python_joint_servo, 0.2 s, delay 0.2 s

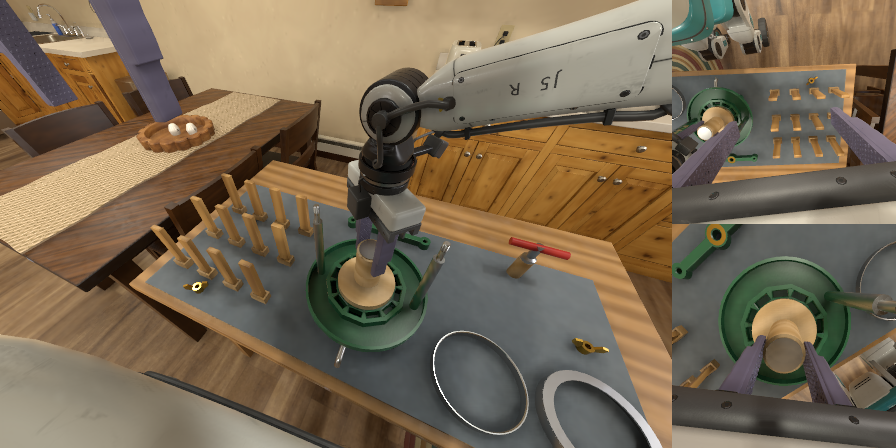R joints 122 1 -116 90 -55 68 -54, 409 39 173, 0 0 -100, -78 -63 0, 51. L joints -1 135 36 99 143 -107 33, 315 308 444, 0 0 -100, 0 100 0, 128. Torso joints 370. Base. Head 17 46. Camera 147 24 520, 67 21 -72, 29 -96 0
right.servo_j([2.130, 0.021, -2.030, 1.575, -0.965, 1.192, -0.950])
right.gripper.move(0.051)
left.servo_j([-0.020, 2.358, 0.631, 1.724, 2.489, -1.862, 0.575])
left.gripper.move(0.128)
torso.move(0.370)
base.move(0.000, 0.000, 0.000)
head.move(0.299, 0.800)

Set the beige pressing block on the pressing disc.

right.servo_j([2.115, 0.018, -2.041, 1.585, -0.981, 1.172, -0.940])
right.gripper.move(0.064)
